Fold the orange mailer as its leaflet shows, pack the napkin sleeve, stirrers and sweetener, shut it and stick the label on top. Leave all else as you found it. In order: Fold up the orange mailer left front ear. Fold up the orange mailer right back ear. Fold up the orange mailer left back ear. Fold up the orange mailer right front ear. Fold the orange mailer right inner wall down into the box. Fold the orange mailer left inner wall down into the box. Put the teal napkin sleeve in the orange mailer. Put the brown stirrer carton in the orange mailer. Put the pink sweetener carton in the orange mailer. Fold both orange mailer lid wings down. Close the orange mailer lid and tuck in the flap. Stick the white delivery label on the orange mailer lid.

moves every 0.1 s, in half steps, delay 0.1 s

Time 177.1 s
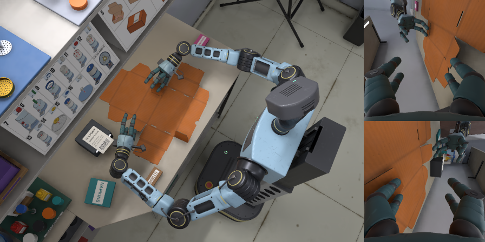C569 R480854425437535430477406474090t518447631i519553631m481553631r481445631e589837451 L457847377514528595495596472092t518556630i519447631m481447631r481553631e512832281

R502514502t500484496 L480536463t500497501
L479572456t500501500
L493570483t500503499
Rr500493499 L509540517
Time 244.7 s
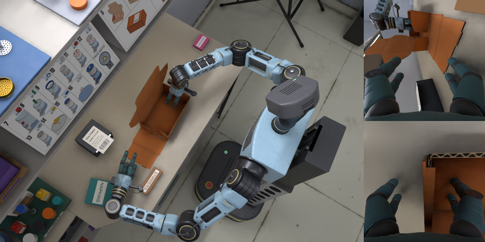C569 R508867420499600505453504412100t518442631i519558631m481558631r481442631e577821452 L458856337523525594494597475089t519553631i519447631m481447631r481553631e520834269

L509506519
L511502521
Ri500499500 L509490517500498500500t500502500r500502500e505496488
L507474513t500503500
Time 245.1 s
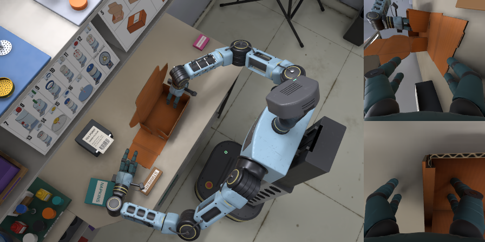C569 R509867420499600505453504412100t518442631i519558631m481558631r481442631e577821452 L459857339523526594493597475088t518552631i519447631m481447631r481552631e520835270

L511456517
Ri500501501 L518440527
L527434544t501496501
L533434552t501493502
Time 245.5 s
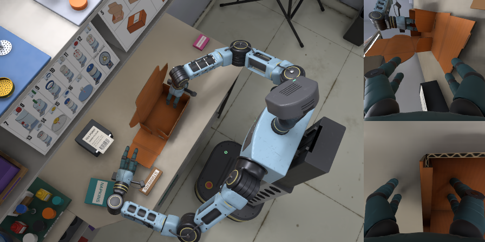C569 R508867420499600505453504412098t518442631i519556631m481558631r481442631e577821452 L460851341522527594493596474097t518561629i519447631m481447631r481553631e521833267

L518442529t501490502
Ri500506500 L498456496t501488503
Ri500507499 L482484469t501491502
Ri500507499 L473506452t501497501
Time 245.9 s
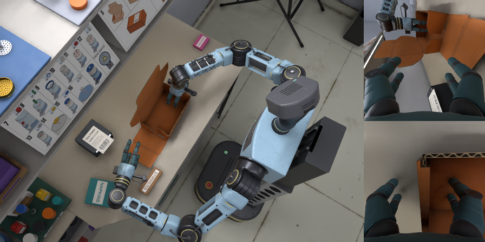C569 R509867420499600505453504412098t518442631i519556632m481558631r481442631e577821452 L462842344522527594493596474088t519551632i519447631m481447631r481553631e521831265

L479516458t500502499
Lt500503499
Lt500503499
Ri500507499
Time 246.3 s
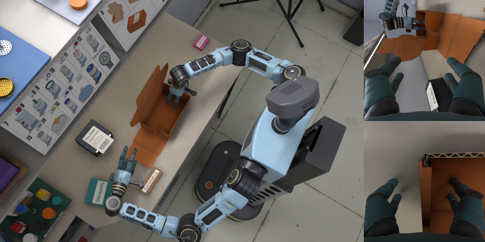C569 R509867420499600505453504412098t518442631i519556631m481558631r481442631e577821452 L459844338522525594494597475088t519552631i519447631m481447631r481553631e520830265

hold
Ri500508499
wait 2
Ri500509499 L498502500
L496502500
Ri500510498
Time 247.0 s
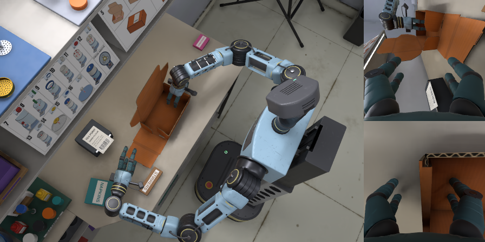C569 R509867421499600505453504412099t518442631i519557632m481558631r481442631e577821452 L459844338522526594494597475089t519553631i519447631m481447631r481553631e520830265

L498502500
hold
Ri500503499
Ri500502500
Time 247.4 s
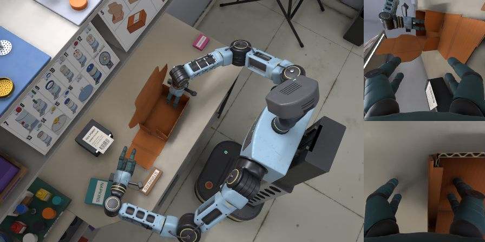C569 R509867420499600505453504412105t518442631i519563630m481558631r481442631e577821452 L459844338522526594494597475089t519553631i519447631m481447631r481553631e520831266

Ri500501500
Ri500500501 L502508496
Ri500499501 L505520490
Ri500498501m500500501 L507534484500502500500
Ri500497501 L507542482
L507544480
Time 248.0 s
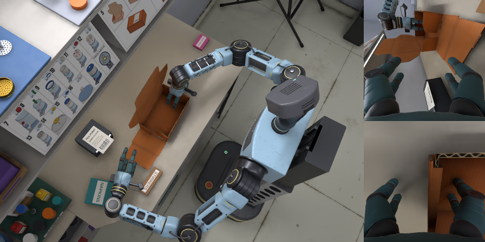C569 R509867420499600505453504412104t518442631i519562630m481558631r481442631e577821452 L459846337522525594494597475089t519553631i519447631m481447631r481553631e521831265

Ri500496501 L509546481e506504496
Ri500496501 L507542484
Ri500495501m500501500 L507534492
L504526500
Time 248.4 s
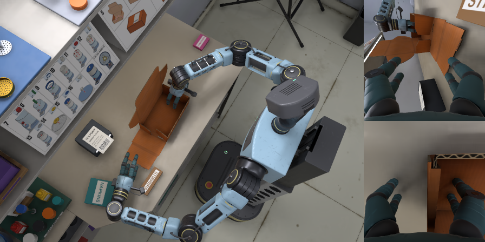C569 R509867420499600506453504412103t518442631i519561630m481557632r481442631e577821452 L460853334523525594494597476089t519553631i519447631m481447631r481553631e522832265

Ri500494502 L504522504
Ri500494502 L505516508
Ri500493502 L507510513
Rm500502499 L511506517
